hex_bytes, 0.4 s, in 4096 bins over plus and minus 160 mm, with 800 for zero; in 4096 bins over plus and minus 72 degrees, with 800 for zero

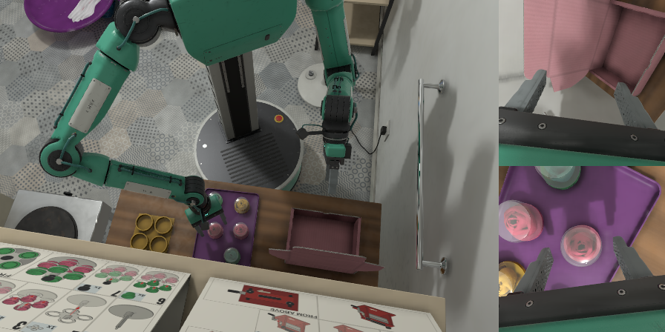R -206 1330 324, 16 94 -30, -88 0 -47, 76. L 161 1065 379, -6 67 -74, 6 74 67, 86. Base. Camera 1380, -6 92 38, 100 6 0

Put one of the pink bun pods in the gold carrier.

7FB7FC8A68008008004F280080080080080080037D800800800
